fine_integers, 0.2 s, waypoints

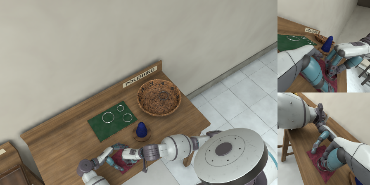R 534 136 24, 9 6 -99, 86 50 11, 0, tips 20 54 151, 28 66 154, 6 64 152. L 573 151 21, -59 -61 -53, -66 74 -11, 119, tips 24 10 152, 30 -130 154, 6 -130 154. Base. Camera -5 421 1619, 46 -34 -82, -63 -78 -4
53362,13581,2380,15361,26814,1452,0,1964,5357,15111,2847,6572,15400,591,6371,15210,57350,15072,2058,7210,-20605,5353,11900,2389,976,15158,2993,-12962,15359,573,-13030,15449,0,0,0

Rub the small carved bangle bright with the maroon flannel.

53920,14007,2253,15362,26829,1448,592,2154,4505,15320,2979,7099,15429,555,7132,15419,57316,14998,1453,7342,-20560,5301,11555,1806,648,15167,2994,-12955,15362,92,-12878,15474,-2,-17,-1
